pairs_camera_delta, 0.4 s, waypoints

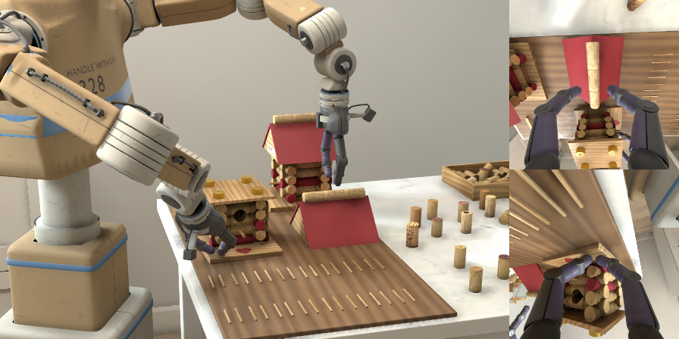R -77 155 1649, 21 54 82, -95 -7 29, 4, tips 0 -11 146, 0 10 147. L 163 11 1762, 1 96 29, 24 28 -93, 40, tips 0 29 146, 0 -28 147. Base. Camera 658, -1 -96 -29

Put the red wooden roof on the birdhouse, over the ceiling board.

R: position x=-1 y=+6 z=+1 rotation rx=-0.5 ry=-0.1 rz=+0.4 grip=-1 thumb thumb_x=+0 thumb_y=-1 thumb_z=+1 index index_x=+0 index_y=-1 index_z=+0 | L: position x=+4 y=+29 z=+10 rotation rx=+0.0 ry=+0.3 rz=+0.0 thumb thumb_x=+0 thumb_y=+0 thumb_z=+0 index index_x=+0 index_y=+0 index_z=+0 | base forward=+0 left=+0 turn_left=+0.0
